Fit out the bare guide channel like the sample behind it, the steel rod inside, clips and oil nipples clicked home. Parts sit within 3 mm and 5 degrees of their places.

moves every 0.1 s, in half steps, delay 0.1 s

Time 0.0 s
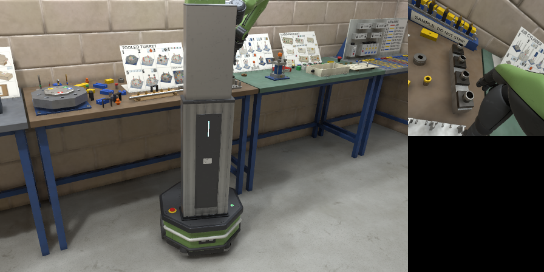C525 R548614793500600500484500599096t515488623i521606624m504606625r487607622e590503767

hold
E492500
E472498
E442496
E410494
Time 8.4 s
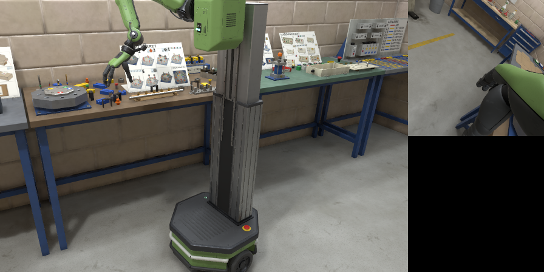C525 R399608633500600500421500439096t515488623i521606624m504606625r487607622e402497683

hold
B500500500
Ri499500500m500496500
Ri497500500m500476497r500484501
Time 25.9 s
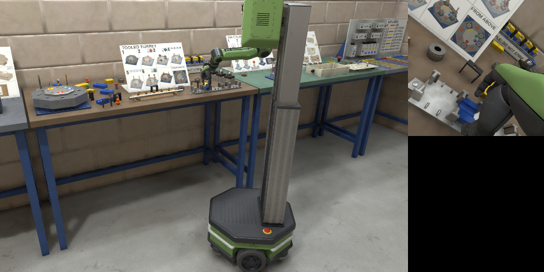C525 R506641764503600503453499588037t516511624i516582625m506543572r490540564e588584759

R502470499r500500502
R499490498
hold
R500500500
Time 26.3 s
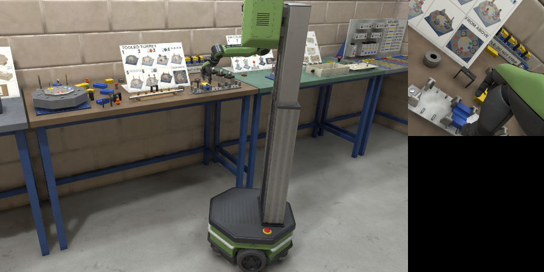C525 R506637764503600504454498589037t516511624i515582625m506544574r490540566e588583760

B501500501
B506500506
B516500517
B529501529
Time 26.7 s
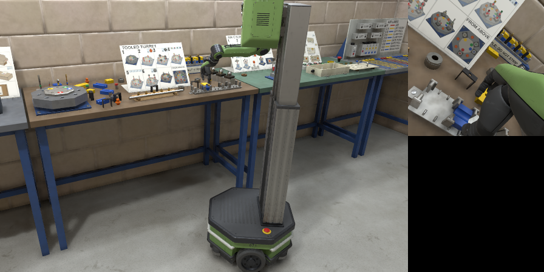C525 R503637763503600504453497588037t516511624i515582625m506544574r490540566e586583761

R490502498 B540501540
B549502548
B556503556
B562503562
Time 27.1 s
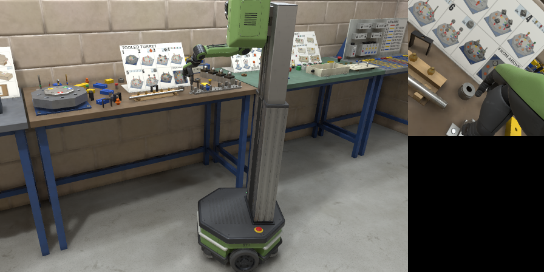C525 R471637753502600505442498581037t516511624i515582625m506544574r490540566e559583761

B565504563
R496500497 B565504565
R496500497500498500500 B564504564
B560503559
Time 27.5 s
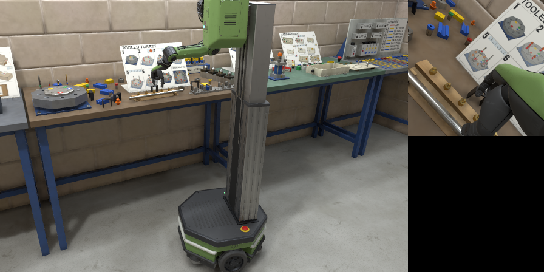C525 R427637731502600505427498568037t516511624i515582625m506544574r490540566e511583756

B553503553
B545502546
R507496502 B535502536
R505498503 B524501523
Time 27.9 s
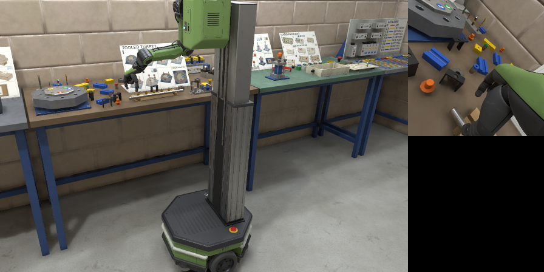C525 R395637707501600505417498555037t516511624i515582625m506544574r490540566e473583744

B512501511
R507498505500502500500
hold
hold
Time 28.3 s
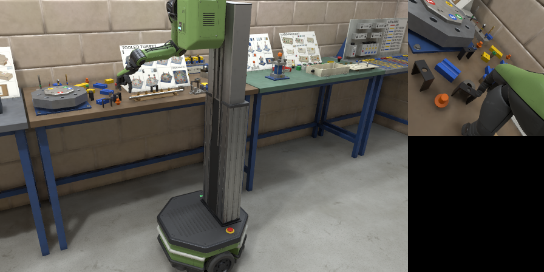C525 R390637703501600506416498554037t516511624i515582625m506544574r490540566e463583740

hold
hold
hold
hold
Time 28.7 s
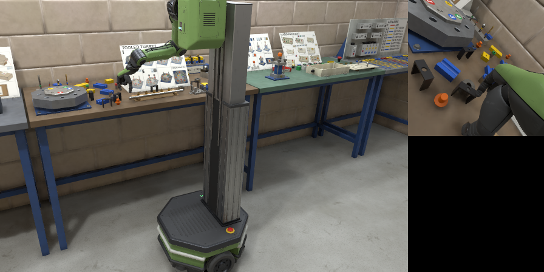C525 R390637702501600506416498554037t516511624i515582625m506544574r490540566e463583740

B500500500
Ri500502500m500500501
Rt499494501i502508501m499501514
Rt499486501i505514501m498515536
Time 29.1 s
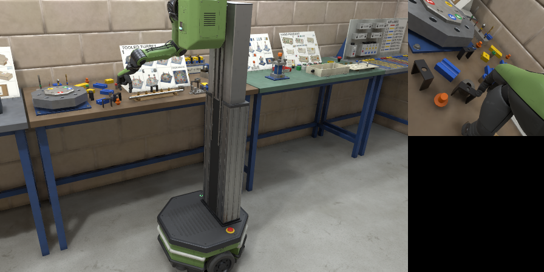C525 R390637702501600506416498554038t516510624i516583626m506543575r490540566e463583740

Rt500481499i506516499m499547546
Rt500484498i506515498m501559533
Rm502539512
Rt500496499m502521501
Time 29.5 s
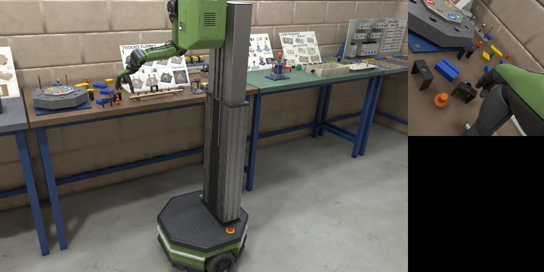C525 R390637702501600506416498554095t515490623i523604625m505595626r490540566e463583740

hold
hold
R482494514502506502500t500508501i500493501m500496499
R463490528507516505500t500516501i500485501m500488499
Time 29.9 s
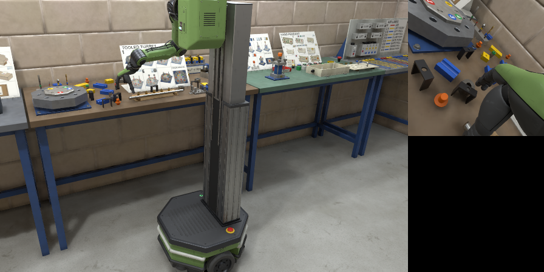C525 R390637703501600506416497554096t515488623i524605624m507606626r490540566e463583740

R440490546509528506500t500515501i500486501m500488500
R422492562511540506500t500512500i500489500m500487501
R414492573511550504500i500490500m500487501
R415492577509556502500t500507500i500497500m500494500
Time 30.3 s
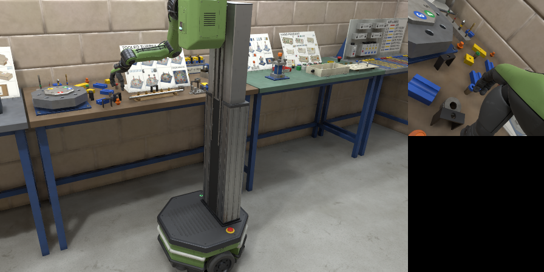C525 R376635714499599513431490572068t515506624i524587626m507590626r490540566e454585737

R423494576504560501500t500504500i500497500m500495500
R433496574502560498500t500508500i500497500m500497499
R444498568499560494500t500501500i500498500
R456498559497558493500t500508499i500496499m500495499
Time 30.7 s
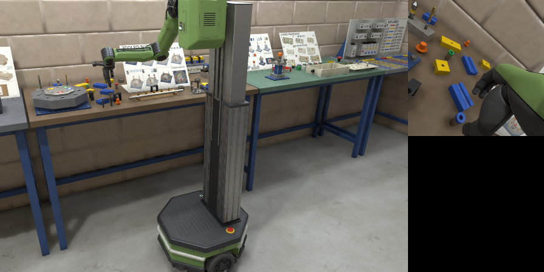C525 R360635729507599514468489594054t515514624i524582626m507583625r490540566e437588727

R469500549494554491500t500497500i500500499m500500501
R478502543492550489500t500497500i500501500m500501501
R486506535492544489500
R495510527490538492500
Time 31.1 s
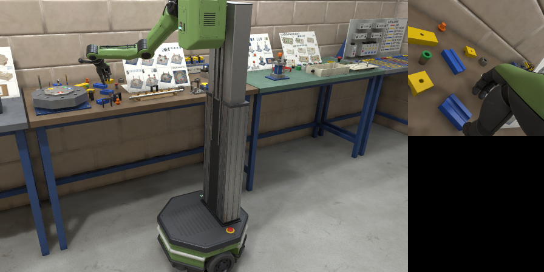C525 R353635739518598503507495600054t515512624i524582625m507582626r490540566e419584716

R503518518493526495500
R508520509495514497500
R507514503
hold
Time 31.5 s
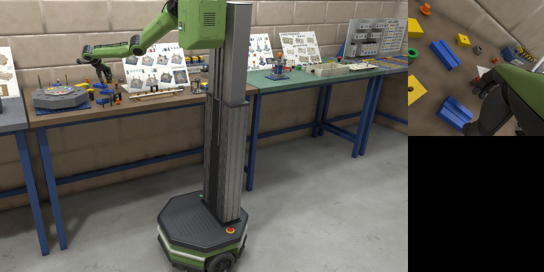C525 R354639742522597495524499597055t515512624i524582625m507582626r490540566e410578711

R502500500500500500500
hold
R500502500
R497516496501500506500
R497530494502500510500
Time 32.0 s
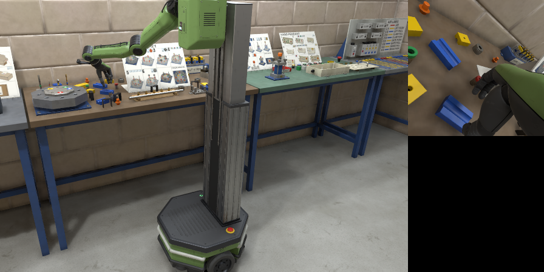C525 R354639742523597495524499597055t515512624i524582625m507582626r490540566e410578711

R499536496502500510500
R502536500502502510500t500503500i500497500m500497500
R502534500502500510500t500508500m500496499
R502528498502500508500t500503500i500497500m500497500
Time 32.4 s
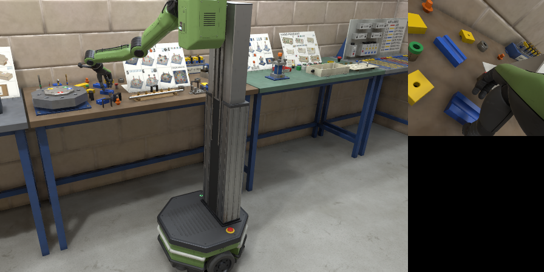C525 R353647741516599497524500597054t515512624i524582625m507581626r490540566e412581710

Rt500504500i500495500m500495500
R500504500t500503500i500495500m500495500
Ri500495500m500495500
Rt500504500i500495500m500495500
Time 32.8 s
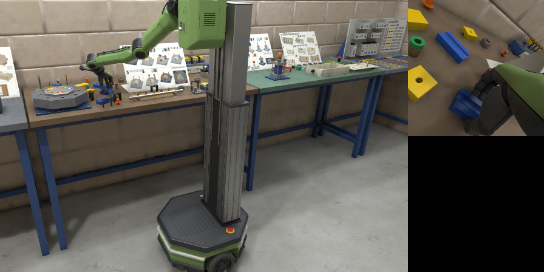C525 R353650741512599497524500597042t515518624i524576625m507575625r490540566e413582709

Ri500495500m500495500
Rt500499500i500495500m500500499
Rt500507499i500497499m500497499
Rt501519496i499493498m499492497r500501498
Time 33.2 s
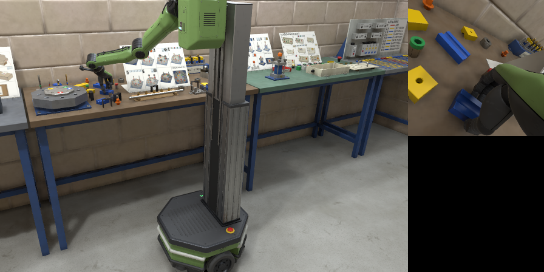C525 R353650741512599497524500597038t515518624i524571626m507572625r490540566e413582709

Rt503529492i499489497m499487496r500500497
R500496500t503528492i499487497m499487496r500500497
R500484498502500500500t503528492i498486497m500485496r500500497
R500470498504500499500r500500497
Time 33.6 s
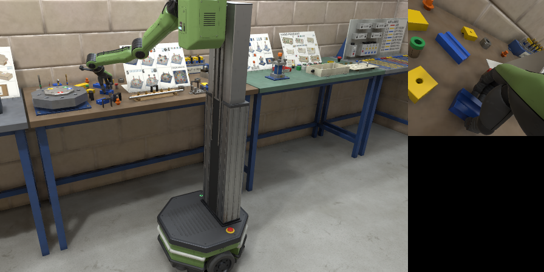C525 R353650741512599497524500597034t515522624i524571625m506571625r490540562e413582709

R500458498504500497500m500486495r500500497
R500450498503500495500r500501497
R500440498505500495500
R499434496506498497500
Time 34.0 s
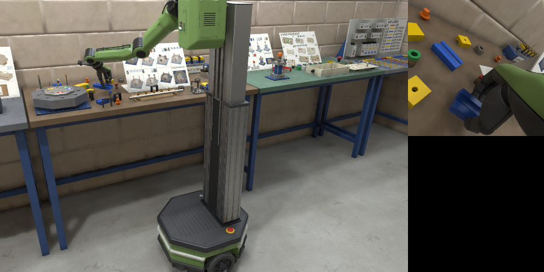C525 R353639741515599501524496597034t515521624i523570625m507570625r490541558e414581713

R502436487506486499500t502529491r500501498
R505446475506472501500
R513462463507460503500
R523476451507452503500
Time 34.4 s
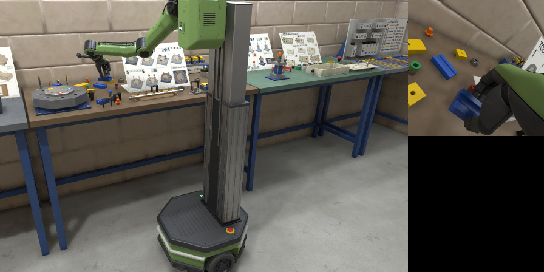C525 R353628738514599507510491599034t515521624i523571625m507571625r490542556e417581717

R534482443506448501500
R541484437504444501500
R550488429502440500500
R557492424499440496500
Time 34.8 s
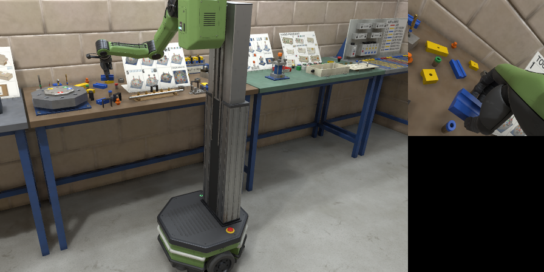C525 R361624726508598516471487595034t515521624i523571625m507571625r490542556e431586725

R562498421497444494500
R563504425495452493500
R550514444494466491500
R532520465494482491500
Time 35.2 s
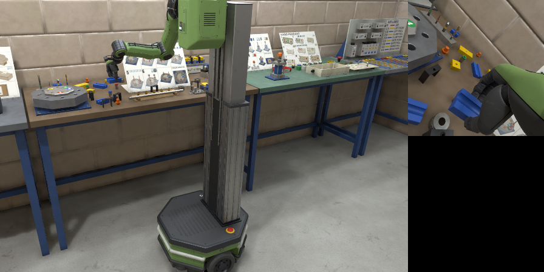C525 R375624711505598517436490576034t515521624i523571625m507571625r490542556e444587731

R513514481
R502506491498498498500
hold
hold
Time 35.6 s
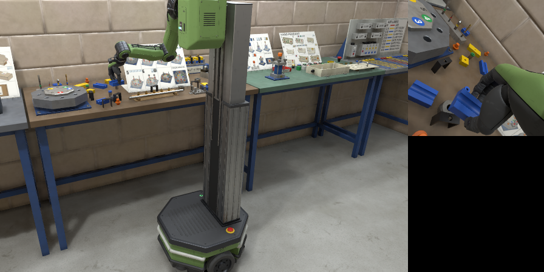C525 R378626708507599516432493573034t515521624i523571625m507571625r490542556e447589730

Rt501528492m499486495r500501499
B496500499
B490500498
B483500496
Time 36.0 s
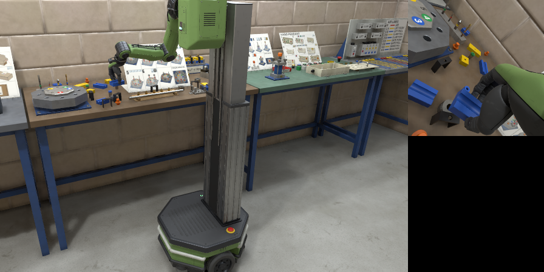C525 R378626708507598516432494573034t515521624i523571625m506571625r490543555e448589730

B476500494
B469500492
B463500491
B457500490
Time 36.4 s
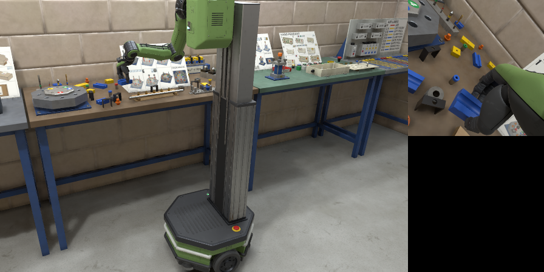C525 R390626715508599515434494575034t515521624i523571625m506571625r490543555e458589735

B451500488
B446501486
B442501485
B438501485
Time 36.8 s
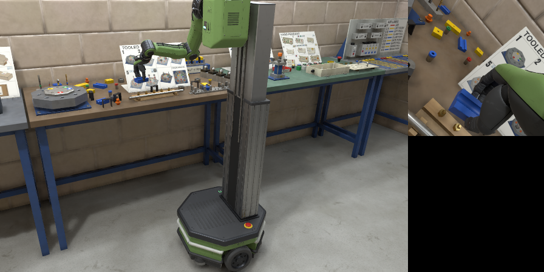C525 R413626729508599515437494577034t515521624i523571625m506571625r490543555e480589745

B434501485
B432501483
B430501483
B428501482
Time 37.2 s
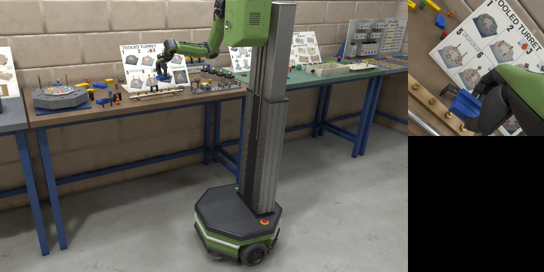C525 R447626746509599515441494580034t515521624i523571625m506571625r490543555e519589761

B427501482
B427501481
B428501481
B429501482
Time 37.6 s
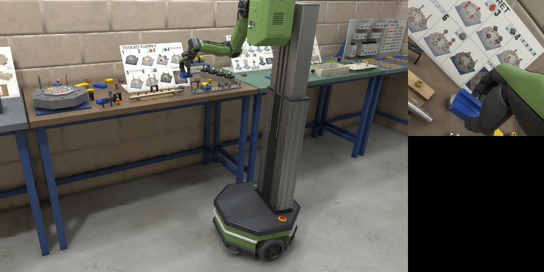C525 R477626760510599514445494583034t515521624i523571625m506571625r490543555e546589770

B431501483
B434501484
B437501484
B441501485
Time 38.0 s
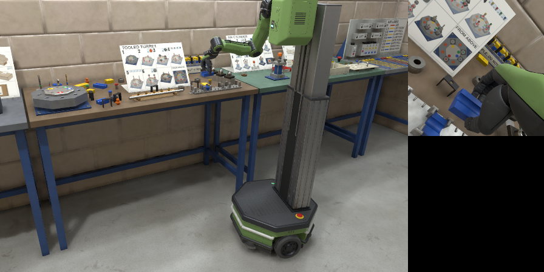C525 R510626773510599514449493586034t515521624i523571625m506571625r490543555e579589779

B446501487
B451501489
B456501490
B462501491
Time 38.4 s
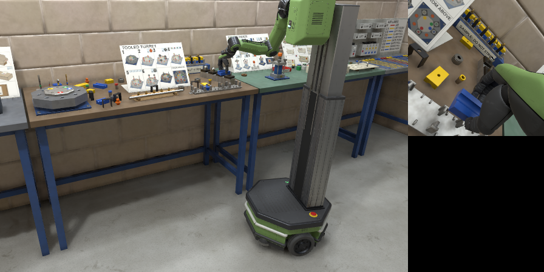C525 R536626782511599513453493588034t515521624i523571625m506571625r490543555e607589786

B469501493
B476500495
B482500497
B489500498
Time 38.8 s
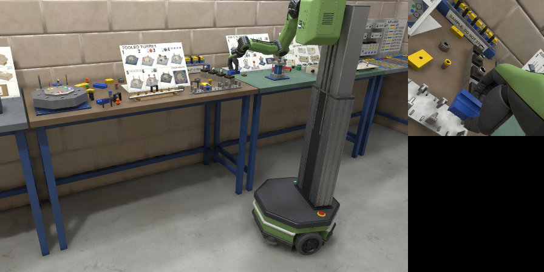C525 R551626787511599513455493589034t515521624i523571625m506571625r490543555e623589789

hold
hold
R496504500 B500500500
R487520500498494501500
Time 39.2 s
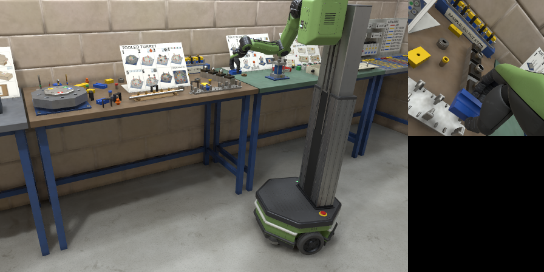C525 R552626787511599513455493589034t515521624i523571625m506571625r490543555e626589790

R482536500495488503500
R489548501494494501500
R497550499492502497500
R499532498
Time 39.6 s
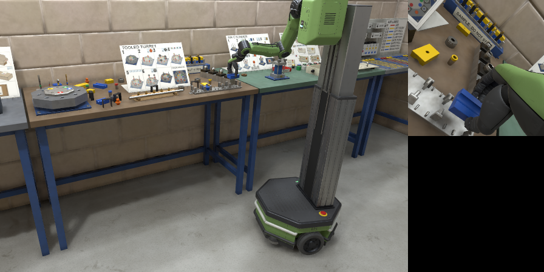C525 R550635787510599509451497587034t515521624i523571625m506571625r490543555e627591788

R499510498
R502500499500500500500
hold
hold
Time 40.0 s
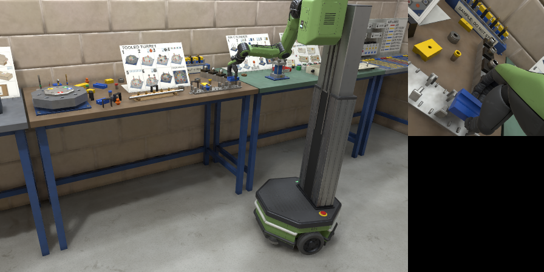C525 R550637787511599508452499587034t515521624i523571625m506571625r490543555e627592786

hold
R501504502500502500500
R502508504500504500500
R501508502
R500508500
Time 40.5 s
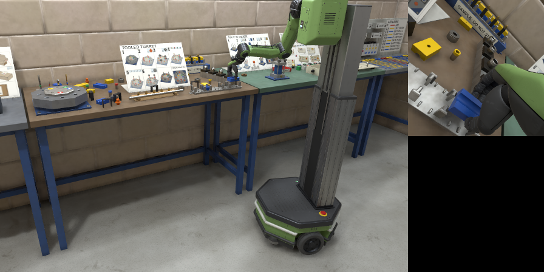C525 R550638787512599507453499588034t515521624i523571625m506571625r490543555e627592786

R500508500500500500500
R500506500
R500506500500500500500
R500506500
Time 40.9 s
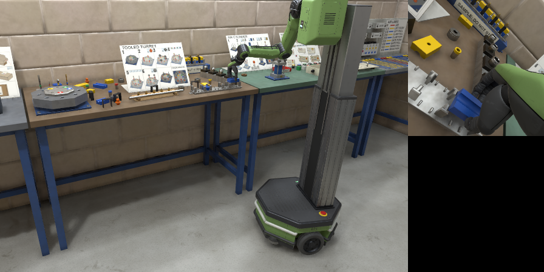C525 R550640788512599507453500588034t515521624i523571625m506571625r490543555e628593786

R500504500500500500500
hold
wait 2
R501502497498500501500
R501506497
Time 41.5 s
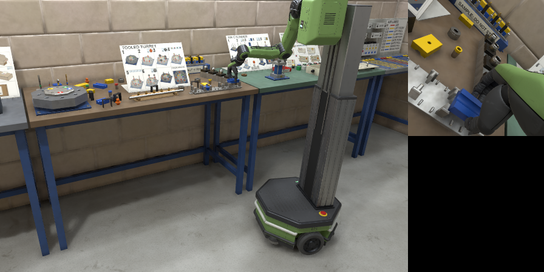C525 R550641788512599506453500588034t515521624i523571625m506571625r490543555e628593785

R500510500
R500510500498500501500
R500510500
R500510500
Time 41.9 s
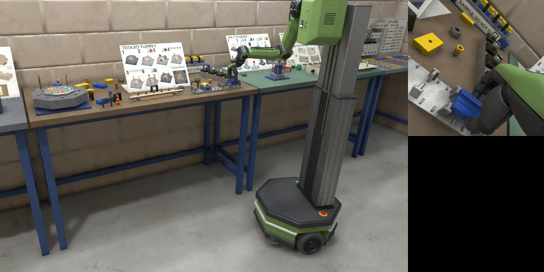C525 R550643788511599505453501588034t515521624i523571625m506571625r490543555e628593785

R500508500t501528492i500487497m499485494
R499508498498498501500
R499510498
R502510499
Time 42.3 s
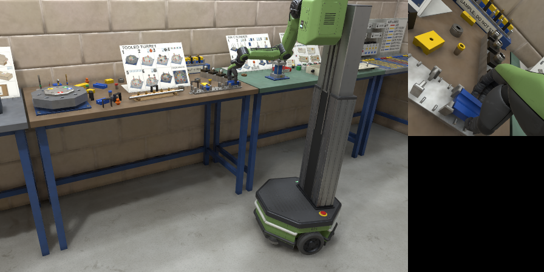C525 R550645788511599504453501588034t514521624i524570625m506570625r490543555e629594785

R500508500
R500510500499500498500
R499510498
R500508500498500501500
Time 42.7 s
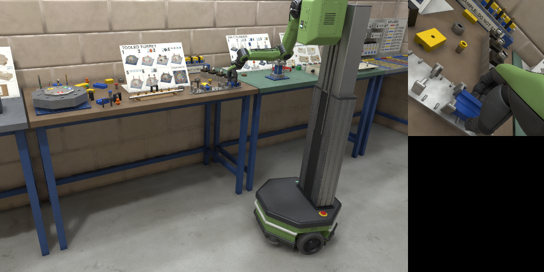C525 R550647788511599504452502588034t515521624i524570625m505570625r490543555e629594784

hold
R502508499
hold
hold
